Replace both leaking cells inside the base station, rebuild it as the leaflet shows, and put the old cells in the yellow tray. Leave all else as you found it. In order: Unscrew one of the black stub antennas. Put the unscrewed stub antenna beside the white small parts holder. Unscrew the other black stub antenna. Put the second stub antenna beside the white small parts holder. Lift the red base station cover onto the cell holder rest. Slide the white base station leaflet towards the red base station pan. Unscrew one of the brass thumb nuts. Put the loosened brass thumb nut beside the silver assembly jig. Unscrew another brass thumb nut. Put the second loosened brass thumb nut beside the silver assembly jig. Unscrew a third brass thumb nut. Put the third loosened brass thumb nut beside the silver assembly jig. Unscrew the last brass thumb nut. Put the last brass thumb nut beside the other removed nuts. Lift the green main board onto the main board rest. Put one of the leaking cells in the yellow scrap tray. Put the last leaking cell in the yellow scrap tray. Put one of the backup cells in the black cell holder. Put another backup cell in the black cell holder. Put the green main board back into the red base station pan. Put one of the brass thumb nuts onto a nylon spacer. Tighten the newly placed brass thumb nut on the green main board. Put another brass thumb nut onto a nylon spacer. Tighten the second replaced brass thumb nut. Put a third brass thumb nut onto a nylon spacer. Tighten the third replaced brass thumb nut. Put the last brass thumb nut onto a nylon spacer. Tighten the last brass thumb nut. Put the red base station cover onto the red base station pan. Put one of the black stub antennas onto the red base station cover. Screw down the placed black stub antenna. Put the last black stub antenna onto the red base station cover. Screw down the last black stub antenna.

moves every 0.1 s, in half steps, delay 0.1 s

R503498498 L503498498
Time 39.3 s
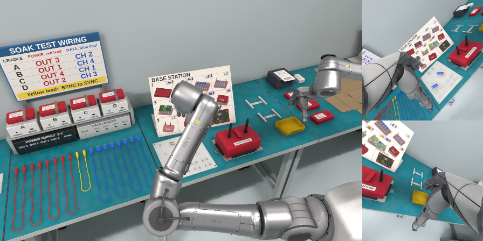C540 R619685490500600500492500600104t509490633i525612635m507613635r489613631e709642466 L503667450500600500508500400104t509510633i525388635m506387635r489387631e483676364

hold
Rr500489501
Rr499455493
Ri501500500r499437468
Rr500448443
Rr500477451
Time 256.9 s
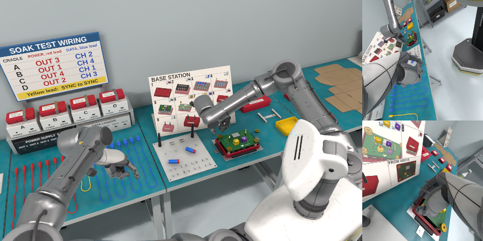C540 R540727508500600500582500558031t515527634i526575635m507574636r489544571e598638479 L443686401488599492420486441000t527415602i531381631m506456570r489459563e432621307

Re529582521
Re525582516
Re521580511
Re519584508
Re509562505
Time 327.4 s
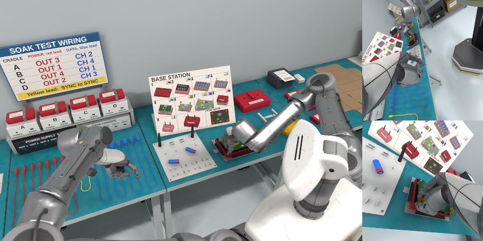C540 R551731482502600500471500596014t516534635i525563636m507565636r489544564e639651480 L443686401488599492420486441000t527415602i531381631m506456570r489459563e433620307

R504500499500388503500t502516495r500501497e598480467
R504500499500388503500t501516495
R504500499498390501500t501516495i499493497r500501498
R503500500498402501500t501515495e516448485
R503500500497418502500t501515495r500502499
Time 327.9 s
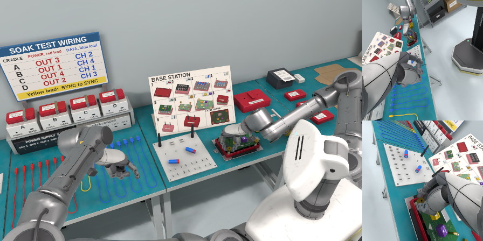C540 R551731481502600501405501531014t516535634i526564635m507566636r489546561e655642473 L443686401488599492420486441000t527415602i531381631m506456570r489459563e433620307

R502500499497428502500t501515496e439404497
R502498499497444502500t501515496m499491497
R501498507503464500500t501515496e430430498
R502498506503472500500t501516495e486502505
R504500499500472500500t501516496
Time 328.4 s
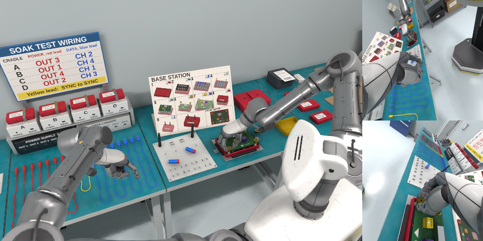C540 R551731482499600501401500485013t516535634i526564635m506564636r489547560e643626472 L443686401488599492420486441000t527415602i531381631m506456570r489459563e433620307

R503498498499470498500t501515496i498491498m500493497
R502498499499470498500t501514496
R502498496499470498500t501514495i498491497
R503500498499464498500t501514496
R502500499500434497500t501515496
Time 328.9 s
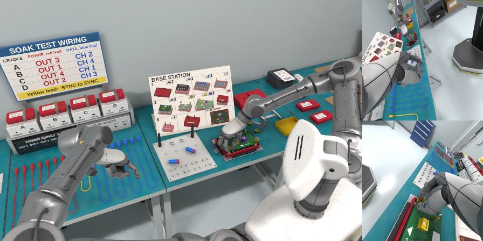C540 R551731482500600501408500462013t516535634i526564636m506565636r489547560e646634474 L443686401488599492420486441000t527415602i531381631m506456570r489459563e433620307

R502498499500406500500t501515495
R502500499498390501500t501514495e428560531
R502500499497388500500t501515495
R499498498499388498500t501514496e398532521
R500498497500388497500t501514496
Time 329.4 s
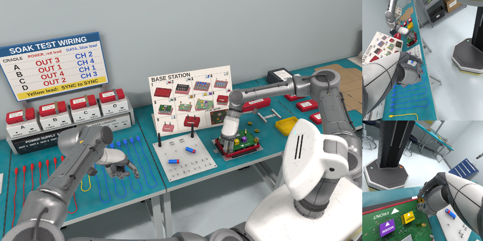C540 R551731482498600499479499402013t516535634i526564635m506565636r489547560e630649481 L443686401488599492420486441000t527415602i531381631m506456570r489459563e433620307

R502498499503386498500t501515496e401518509
R502500499503386498500t501515496e403500502
R502500499503388498500t501515496
R502498499503392498500t501516495e429500497
R502498499500410497500t501516495
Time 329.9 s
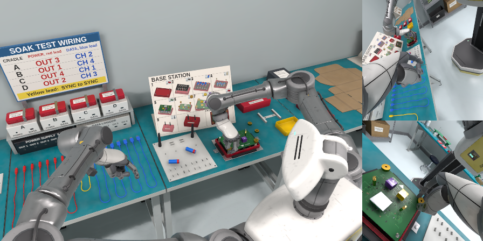C540 R551731482498600499571500430013t516534635i526563635m506564636r489547560e610650482 L443686401488599492420486441000t527415602i531381631m506456570r489459563e433620307

R502498499500436497500t501516495
R502498499503466498500t501516495
Rt501515495
R502498499503498500500t501516495
Rt501516495
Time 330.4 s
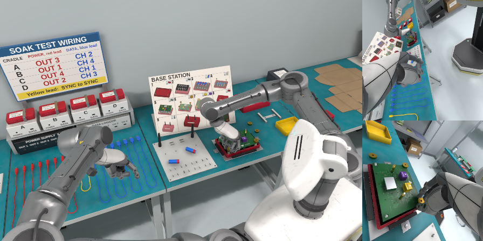C540 R551731482500600499589500454013t516535634i526563635m506564636r489547560e606650482 L443686401488599492420486441000t527415602i531381631m506456570r489459563e433620307

Rt500511497i498494498m500495498
Rt500503499i499498499m500499499
R502500499502504499500t500499500i500501500m500501500
R502500499502510499500
R503498500503524500500t500499500i500501500m500501500
R503498500501558502500m500501500e514498502
R503500500501592502500t500497500i500503500m500503500
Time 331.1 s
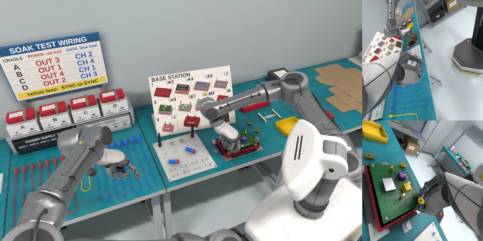C540 R551731482500600500582500443017t516532635i526566636m506566636r489547560e608650482 L443686401488599492420486441000t527415602i531381631m506456570r489459563e433620307

R503498500500610500500t499495500i500507500m500506500r500498504e548498503
R503498500498612501500t499496500i499506500r500499505
R503498500500612503500t500499500i499503500r500499506e577492498
R504498499500612503500t500501500r500499506
R504496499498612501500e591480487
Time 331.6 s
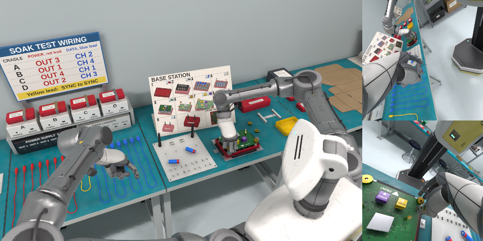C540 R551731482500600500500500400028t515528635i526572636m506572636r489545566e626648482 L443686401488599492420486441000t527415602i531381631m506456570r489459563e433620307

R503498500498612501500t500501500r500498504
R503498500501612502500e581464478
R504498499501608502500
R504496499501590504500e547452476
R502498499501574504500
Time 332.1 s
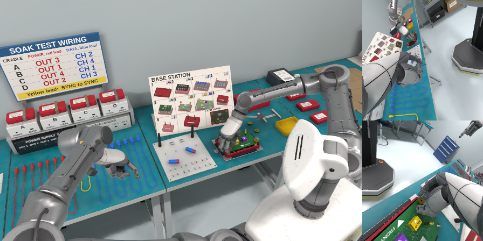C540 R551731482501600500417501444026t515529635i525572636m506572636r489543571e644638476 L443686401488599492420486441000t527415602i531381631m506456570r489459563e433620307

R500498500502564503500
R500498500502556503500
R502496496501542502500e480450488
R503496490500532503500
R503500490500530503500e545550503
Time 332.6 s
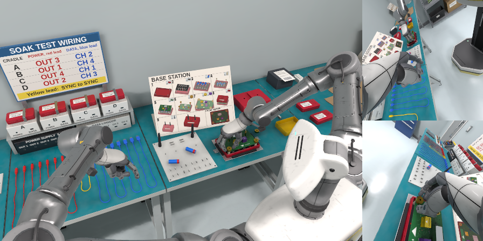C540 R551731483501600501401501488026t515529635i525572636m506572636r489543571e643625472 L443686401488599492420486441000t527415602i531381631m506456570r489459563e433620307

R505502496501532502500e549564505
R503500500501532502500
R500498500501532502500
R500498497501544502500
R502498496500574500500
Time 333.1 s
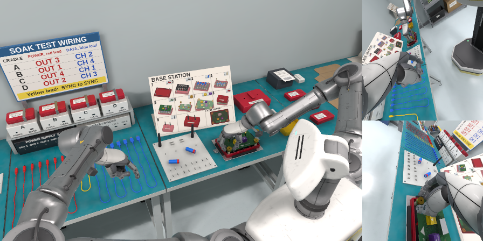C540 R551731482501600501402501519026t515529635i525572636m506572636r489543571e655641473 L443686401488599492420486441000t527415602i531381631m506456570r489459563e433620307

R502500499501600502500e489560516
R500498500501610502500
R499498498501612502500
R498500497502612499500e399526536
R499500496502612499500
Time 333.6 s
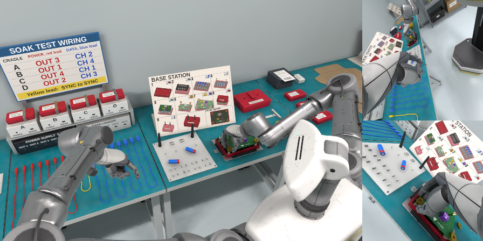C540 R551731482499600499455500589026t515529635i525572636m506572636r489543571e644652479 L443686401488599492420486441000t527415602i531381631m506456570r489459563e433620307

R500498497502612496500e376510526
R502498496501598494500
R500498497501570494500
R500498497502540496500
R502498496500518497500
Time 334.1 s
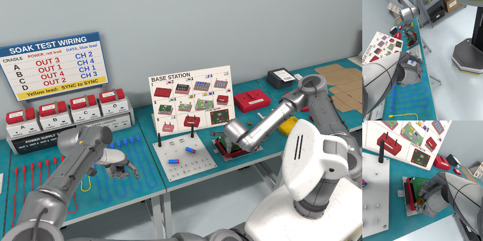C540 R551731482499600500531500595026t515529635i525572636m506572636r489543571e625655483 L443687401488599492420486441000t527415602i531381631m506456570r489459563e433620307

R503498498
hold
hold
R502500499t501504500i500496500m500496500
R502500499500498500500t501506500i500494500m500494500
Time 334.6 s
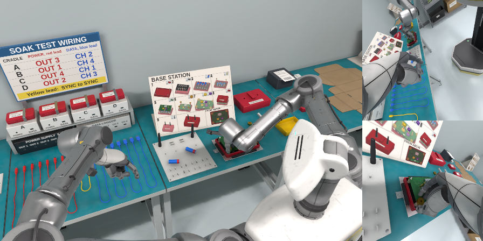C540 R551730482501600500538500592026t515530635i525572636m506572636r489543571e622655483 L443686401488599492420486441000t527415602i531381631m506456570r489459563e433620307

Ri500494500
Rt500501500i500494500m500494500
Ri500494500m500499500
R502500499500498500500t500503499i500498499m500498499
Rt501510498i499498499m500496498r500500499
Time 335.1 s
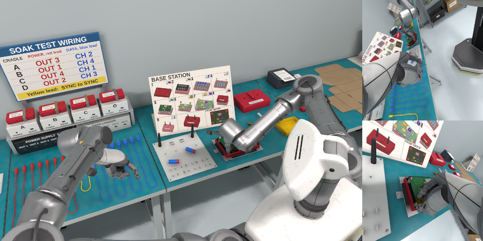C540 R551731482501600500537500593016t515532635i526564636m506566636r489543571e622655483 L443686401488599492420486441000t527415602i531381631m506456570r489459563e433620307

R503500498500498500500t502515496i499496498m500494497r500500497
R503498498500488500500t501512496
R503498500500474500500t501511497i499495498r500500497
R503498500500454500500t501511497i499494498r500500497e538490496
R503498500500436500500t501513496m500493497r500500497
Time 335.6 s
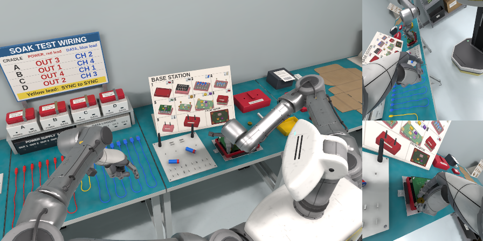C540 R551731482501600500520500598015t516534634i526564635m507566635r489543567e626654482 L443686401488599492420486441000t527415602i531381631m506456570r489459563e433620307

R503498500498414501500t501515496i499494498r500501497
R503498500500398503500t501516495m500492497r500501497e604486478
R504498499500388503500t501515496r500501497
R504498499500386503500t501515495r500501497
R504498499500388503500t501515496e578470467
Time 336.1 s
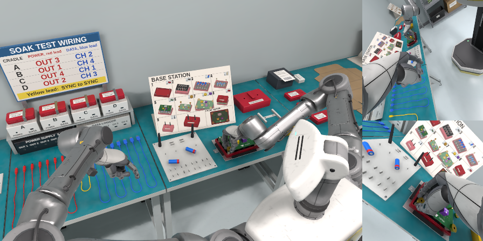C540 R551731482502600500436501577014t516535634i526564635m507566635r489545562e650650477 L443686401488599492420486441000t527415602i531381631m506456570r489459563e433620307

R504498499500390503500t501515496i499493498r500501499
R503500500497402502500t501515496r500502499
R502500499497418502500t501514496
R500500497497428502500t501514496e438404498
R500498500498442501500t501515496
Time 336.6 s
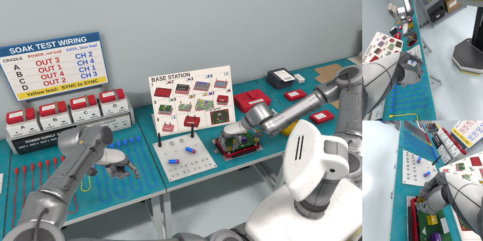C540 R551731481501600500401501510014t516535634i526564635m507566635r489547560e654640473 L443686401488599492420486441000t527415602i531381631m506456570r489459563e433620307

R502496509503462500500t501515495e436432499
R502496506503470500500t501515495i499495498e492508506
R503498500500470500500t501515495i498494498
R502498499499468498500t501514496
R502498499499468498500t501514496
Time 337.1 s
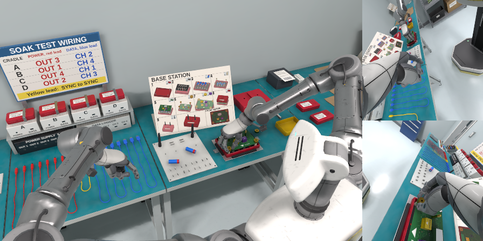C540 R551731482499600501404500473014t516535634i526564635m507566636r489547560e645631474 L443686401488599492420486441000t527415602i531381631m506456570r489459563e433620307

R502498499499468498500t501514496
R500498500499446498500t501514496
R500498500499414498500t501514496
R500498500500394500500t501514496
R500498500498388501500t501515496e415548528
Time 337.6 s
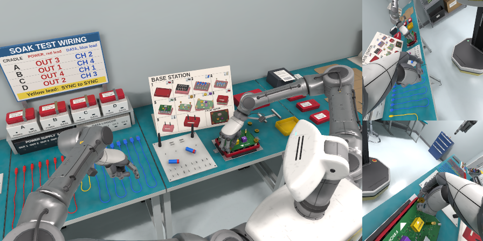C540 R551731482499600501429500430014t516535634i525564635m507566636r489547560e643642477 L443686401488599492420486441000t527415602i531381631m506456570r489459563e433620307

R499498498499386498500t501515496
R499498498500386497500t501514496e395528518
R500498497500388497500t501515495
R500498497500388497500t501515495e402510505
R500498497500388497500t501515495e409500500
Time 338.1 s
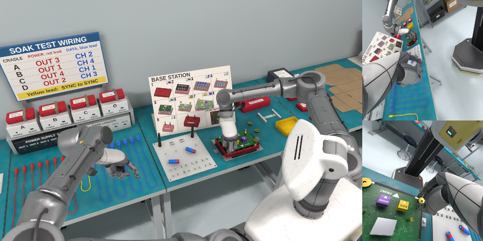C540 R551731482498600499531500405014t516535634i525564635m507566636r489547560e618651483 L443686401488599492420486441000t527415602i531381631m506456570r489459563e433620307

R500496497502388496500t501515496
R500498497502402496500t501515496e444502496
R500498497503424498500t501515495
R502498496502452499500t502515495
R503498498502480499500t502515495
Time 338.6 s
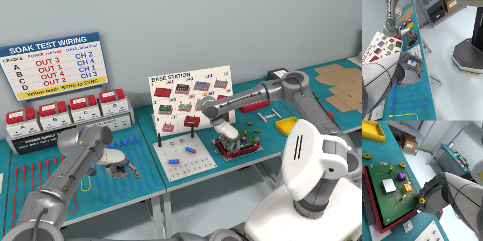C540 R551731482499600499588500452014t516534634i525563635m507566636r489547560e607650482 L443686401488599492420486441000t527415602i531381631m506456570r489459563e433620307

Rt502515495
Rt502515495i499495498
Rt501514496m499493497
Rt501506499i500498500m500497499
Rt500500501i500500501m501500500
R503498498502506499500t500499500i500501500m500501500
R502498499502516499500m500501500
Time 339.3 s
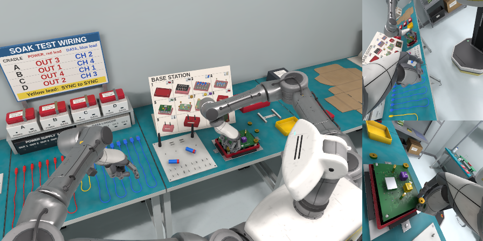C540 R551731482500600499589500454017t515532635i526564636m508566636r489547560e606650482 L443686401488599492420486441000t527415602i531381631m506456570r489459563e433620307

R502498499500546500500t500500499i500501499m500501500e508502501
R503498500501582502500t500499500i500502500m500502500
R503498500501604502500t499496500i500506500m500505500r500499502e544502504
R504498499498610501500i499507500r500498505
R504498499498612501500t500499500i500505500r500499506e571496500
